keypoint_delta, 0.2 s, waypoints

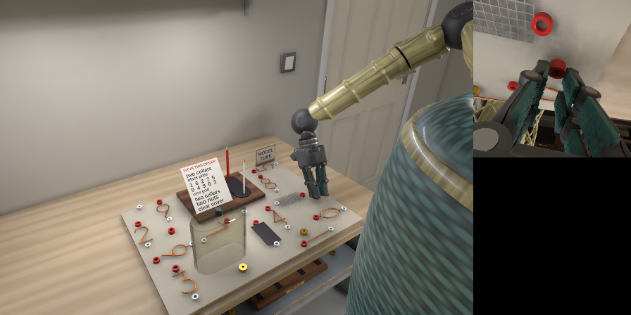R 253 596 834, 18 87 -47, 93 0 36, 19. Base. Camera 648, -1 49 87, 100 2 0

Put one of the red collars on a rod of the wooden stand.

R476473516490500500484501490 B500500500
